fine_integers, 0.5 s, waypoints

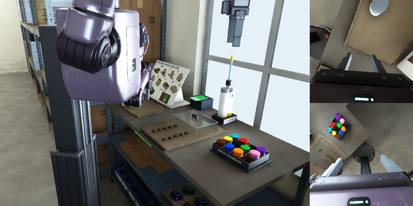R 443 28 541, 0 0 -100, 0 -100 0, 110. L 35 643 107, 1 -1 -100, 39 92 -1, 56. Base. Camera 325 -746 608, -15 93 -35, 99 16 1
44260,2804,54076,31398,11,-28,11000,3460,64290,10655,6269,30714,-107,5571,0,0,0

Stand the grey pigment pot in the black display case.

44239,2806,54083,31397,10,-39,11000,-7780,73004,9258,3149,31252,-4,5571,8,-12,-5
